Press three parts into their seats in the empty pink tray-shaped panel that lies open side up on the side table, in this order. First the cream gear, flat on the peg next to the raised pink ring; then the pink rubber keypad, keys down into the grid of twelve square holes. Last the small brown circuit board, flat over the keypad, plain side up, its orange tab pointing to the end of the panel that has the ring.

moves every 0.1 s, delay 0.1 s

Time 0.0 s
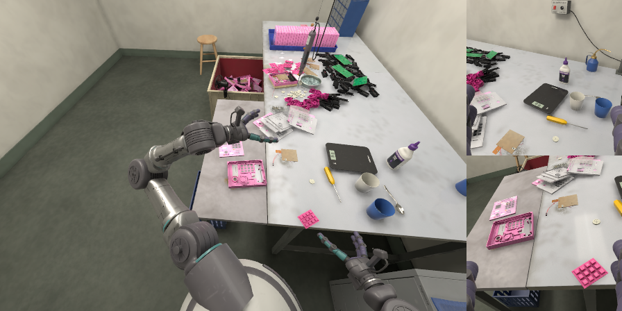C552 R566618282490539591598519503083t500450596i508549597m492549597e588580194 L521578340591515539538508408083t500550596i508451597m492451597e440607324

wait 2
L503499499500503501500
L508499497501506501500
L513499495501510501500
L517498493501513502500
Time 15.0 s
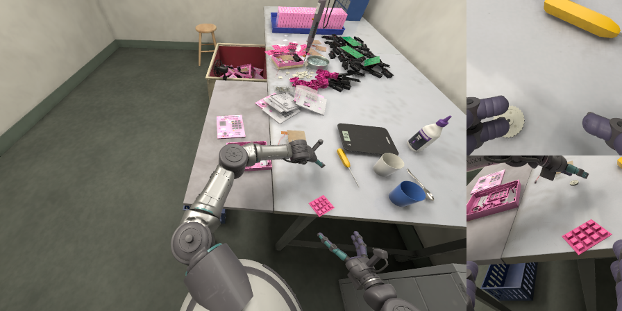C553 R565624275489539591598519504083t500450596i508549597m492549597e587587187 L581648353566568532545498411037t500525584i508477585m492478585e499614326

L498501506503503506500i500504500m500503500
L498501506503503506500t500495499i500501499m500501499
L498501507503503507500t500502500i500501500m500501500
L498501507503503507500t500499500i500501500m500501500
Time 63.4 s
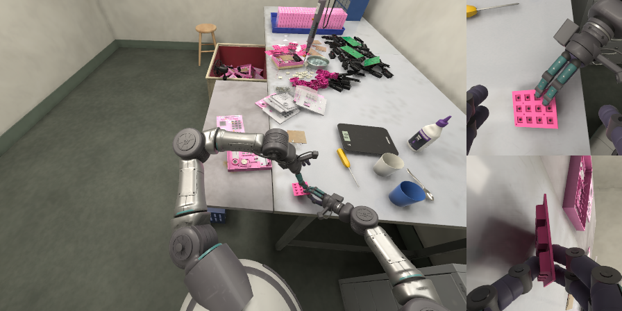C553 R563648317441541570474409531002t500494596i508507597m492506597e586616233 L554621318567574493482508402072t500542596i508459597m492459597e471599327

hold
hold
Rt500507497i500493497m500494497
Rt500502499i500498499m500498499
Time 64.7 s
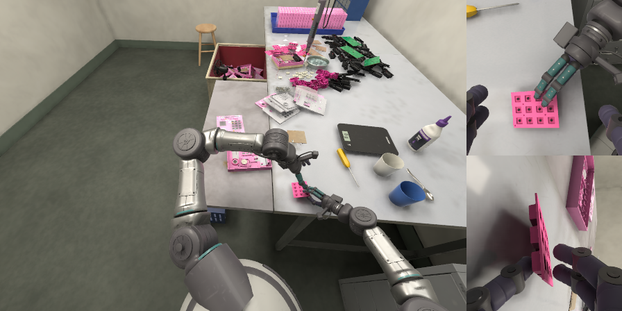C553 R563649317441541570474409531012t500488596i508512597m492511597e585616233 L554621318567574493482508402072t500542596i508459597m492459597e471599327

hold
R500500499
R503500496
R506500493
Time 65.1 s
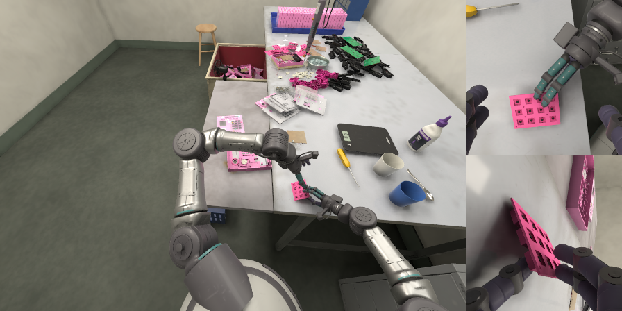C553 R563649316441541570474409531012t500488596i508512597m492512597e586616232 L554621318567574493482508402072t500542596i508459597m492459597e471599327

R507500492
R507499491
R508495489
R510489488
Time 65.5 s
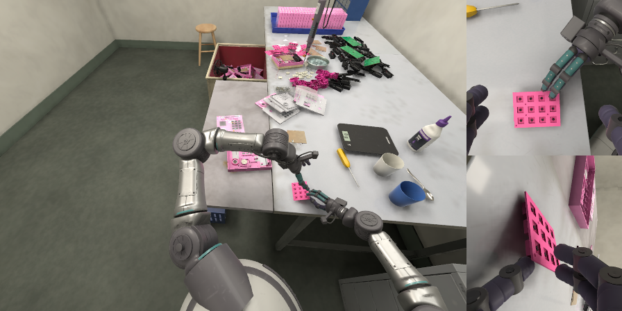C553 R566649313441541570474409531012t500488596i508512597m492512597e588616230 L554621318567574493482508402072t500542596i508459597m492459597e471599327

R511481487
R511476484
R515474473
R519474462 L500501500
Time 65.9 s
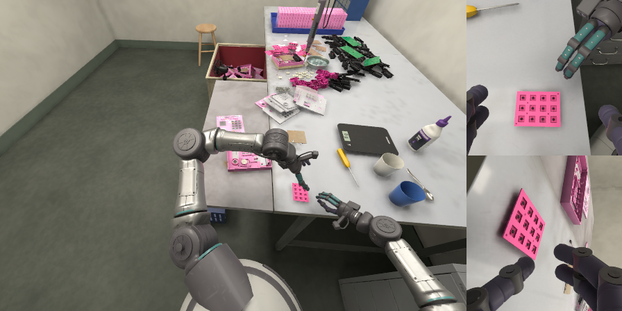C553 R570641307441541570474409531012t500488596i508512597m492512597e591611223 L554621318567574493482508402072t500542596i508459597m492459597e471599327

R520476459 L502510501
R519478461 L504520503
R516483468 L505525504
R511488476 L505527504
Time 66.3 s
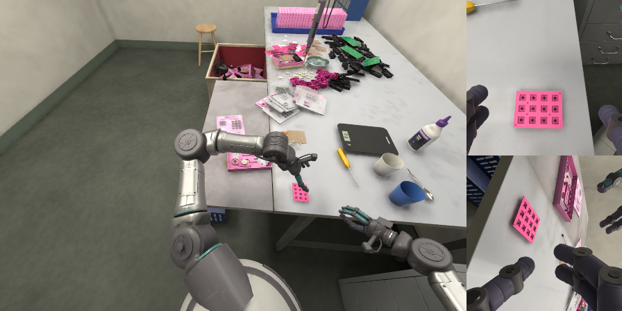C553 R579631290442541570474409531012t500488596i508512597m492512597e594604206 L555625319567574493482508402072t500542596i508459597m492459597e472601328

R506493487 L505527504
L505526504
L504524503
L503520502
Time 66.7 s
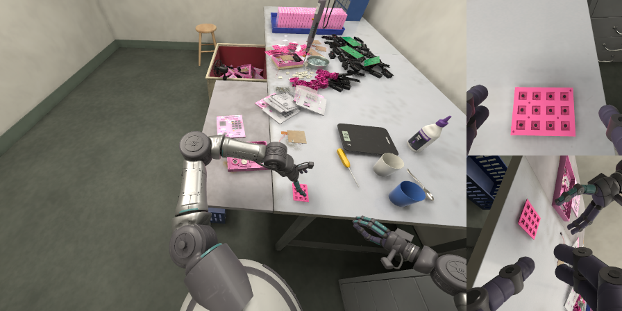C553 R582627284441541570474409531012t500488596i508512597m492512597e594602200 L557639321567574493482508402072t500542596i508459597m492459597e474605329

L502511502
L501503501
hold
hold
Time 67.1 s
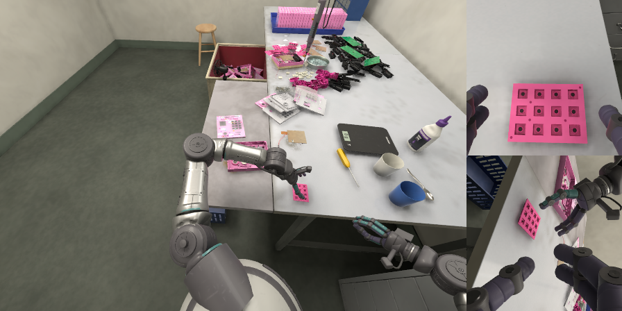C553 R582627284441541570474409531012t500488596i508512597m492512597e594602200 L558643321567574493482508402072t500542596i508459597m492459597e475606329

L501508499501501500500t500499500i500501500m500501500
L502517498501503500500
L502517498500503500500
L502512499500502500500
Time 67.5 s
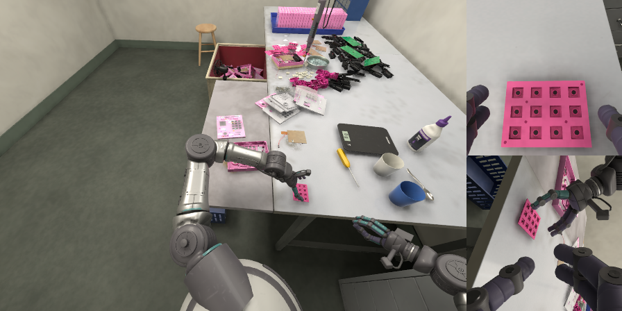C553 R582628284441541570474409531012t500488596i508512597m492512597e594602200 L559648320566574492479508403070t500541596i508460597m492459597e476608329

L501510499e501507501
L500508499
L499504500
L500501500
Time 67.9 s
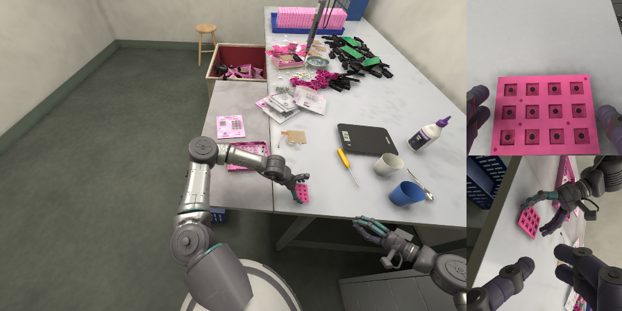C553 R582628284441541570474409531012t500488596i508512597m492512597e594603200 L559652320566574491478508403070t500541596i508460597m492459597e476610330

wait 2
Lt500499500i500501500m500501500
Lt500495500i500505500m500505500
Lt500492500i500508500m500508500
Lt500489500i500511500m500511500
Lt500491500i500505500m500506500
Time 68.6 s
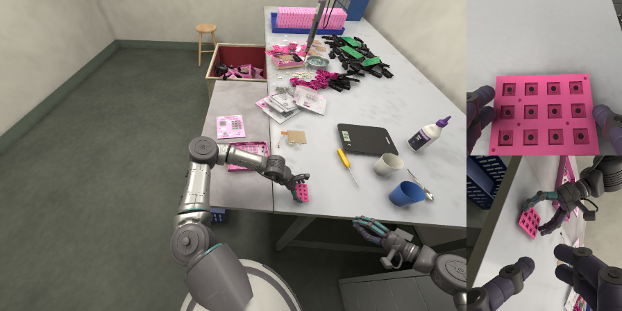C553 R582628284441541570474409531012t500488596i508512597m492512597e594602200 L559652320566574491478508403057t500535596i508466597m492465597e476610330

Li500505500m500501500
Lt500501501i500501500m500502500
Lt500499501i500505500m500507500
Lt500493501i500509500m500511500
